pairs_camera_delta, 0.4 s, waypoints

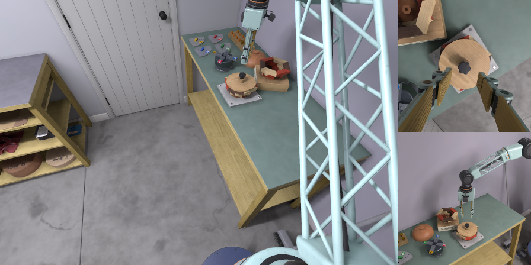R 254 -408 1012, 0 62 79, -42 71 -56, 57. Base. Camera 795, 0 -62 -78

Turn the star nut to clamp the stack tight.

done
